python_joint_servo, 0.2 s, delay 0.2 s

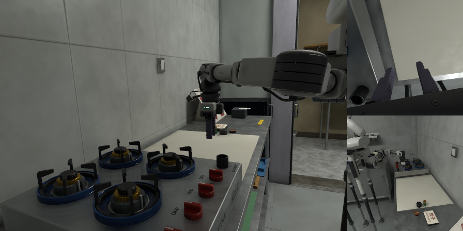R joints -78 97 83 127 81 92 -53, 610 94 154, 0 1 -100, 7 -100 -1, 42. Torso joints 685. Base. Camera 372 864 372, 44 -88 -18, -90 -44 -5
arm.servo_j([-1.363, 1.694, 1.451, 2.213, 1.410, 1.597, -0.926])
arm.gripper.move(0.042)
torso.move(0.685)
base.move(0.000, 0.000, 0.000)

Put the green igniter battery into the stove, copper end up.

arm.servo_j([-1.084, 1.691, 1.499, 2.180, 1.444, 1.559, -1.191])
